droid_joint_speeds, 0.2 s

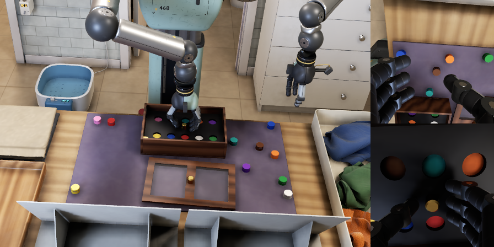R joints 94 6 -112 110 -66 -4 102, 379 33 77, 0 4 -100, -2 100 4, 36, tips 0 -27 145, 23 26 147, 0 26 146, -23 26 147. L joints 141 72 -138 122 -84 12 -47, 405 406 233, -1 0 -100, 100 -3 -1, 43, tips 0 24 145, 23 -35 147, 0 -36 146, -23 -30 146. Torso joints 767. Base. Camera 1822 -46 1314, -76 4 -65, 1 100 6

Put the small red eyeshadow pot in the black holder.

[0.04, 0.02, 0.05, 0.05, -0.04, 0.04, 0.03, 0.72, 0.000, 0.000, 0.000, 0.000, 0.000, 0.000, 0.000, 0.000, 0.000, 0.000, 0.000, 0.000, 0.00, 0.00, 0.00, 0.00, 0.00, 0.00, 0.00, 0.66, 0.000, 0.000, 0.000, 0.000, 0.000, 0.000, 0.000, 0.000, 0.000, 0.000, 0.000, 0.000, 0.000, 0.000, 0.000, 0.00]
